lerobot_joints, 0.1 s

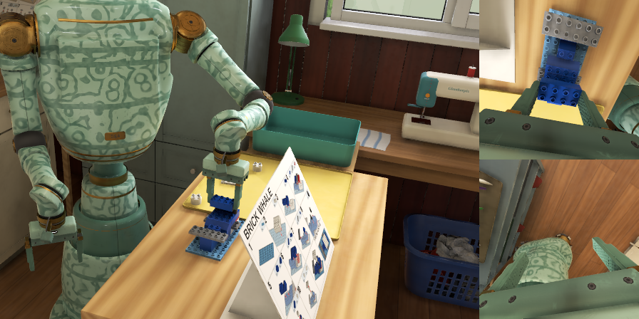R joints 3 -1 -6 96 36 -114 43, 358 -203 713, 0 0 -100, 0 -100 0, 110. L joints 51 35 -52 96 99 -125 46, 476 218 896, -1 0 -100, -69 -73 1, 63. Torso joints 367. Base. Camera 1562 -251 1579, -82 38 -43, 39 92 7
{"right_j1.pos": 3.0, "right_j2.pos": -1.3, "right_j3.pos": -5.6, "right_j4.pos": 95.7, "right_j5.pos": 36.1, "right_j6.pos": -114.2, "right_j7.pos": 43.2, "right_grip.pos": 100, "left_j1.pos": 50.5, "left_j2.pos": 35.2, "left_j3.pos": -51.6, "left_j4.pos": 95.7, "left_j5.pos": 99.4, "left_j6.pos": -125.1, "left_j7.pos": 45.5, "left_grip.pos": 57, "t1.pos": 367.2, "forward.pos": 0.0, "left.pos": 0.0, "turn_left.pos": 0.0}

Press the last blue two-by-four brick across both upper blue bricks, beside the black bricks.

{"right_j1.pos": 3.0, "right_j2.pos": -1.3, "right_j3.pos": -5.6, "right_j4.pos": 95.7, "right_j5.pos": 36.1, "right_j6.pos": -114.2, "right_j7.pos": 43.2, "right_grip.pos": 100, "left_j1.pos": 50.5, "left_j2.pos": 35.3, "left_j3.pos": -51.6, "left_j4.pos": 95.7, "left_j5.pos": 99.3, "left_j6.pos": -125.1, "left_j7.pos": 45.5, "left_grip.pos": 48, "t1.pos": 367.2, "forward.pos": 0.1, "left.pos": 0.2, "turn_left.pos": 0.0}
